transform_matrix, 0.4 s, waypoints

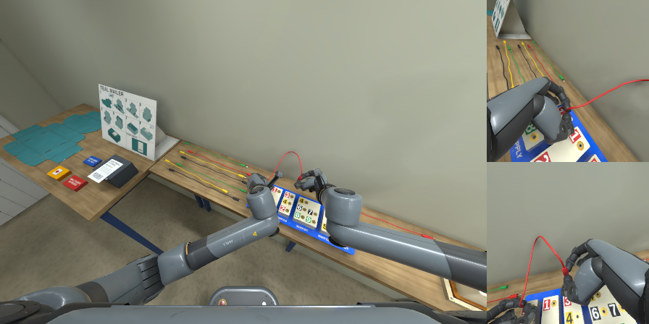R 482 -208 126, 47 54 -69, 64 -75 -15, 0, tips 17 34 108, 25 55 109, 6 45 63, -14 43 56. L 514 -100 71, 41 -59 -69, -70 -69 18, 0, tips 16 -35 107, 24 -50 106, 6 -45 63, -13 -42 57. Base. Head 0 48. Camera 126 -1 625, 67 0 -74, 0 -100 0
right matrix: 0.602 0.643 0.474 0.482 0.374 -0.751 0.544 -0.208 0.706 -0.150 -0.692 0.126; gripper: 0.000; thumb: 0.017 0.034 0.108; index: 0.025 0.055 0.109; middle: 0.006 0.045 0.063; ring: -0.014 0.043 0.056
left matrix: 0.583 -0.701 0.412 0.514 -0.411 -0.691 -0.594 -0.100 0.701 0.177 -0.691 0.071; gripper: 0.000; thumb: 0.016 -0.035 0.107; index: 0.024 -0.050 0.106; middle: 0.006 -0.045 0.063; ring: -0.013 -0.042 0.057
base: 0.000 0.000 0.000
head: -0.001 0.836

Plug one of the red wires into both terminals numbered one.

right matrix: 0.606 0.648 0.461 0.484 0.380 -0.745 0.548 -0.208 0.699 -0.157 -0.698 0.126; thumb: 0.020 0.048 0.101; index: 0.024 0.043 0.101; ring: -0.013 0.043 0.056
left matrix: 0.597 -0.691 0.408 0.518 -0.409 -0.700 -0.586 -0.096 0.690 0.183 -0.700 0.055; thumb: 0.019 -0.046 0.102; index: 0.023 -0.045 0.103
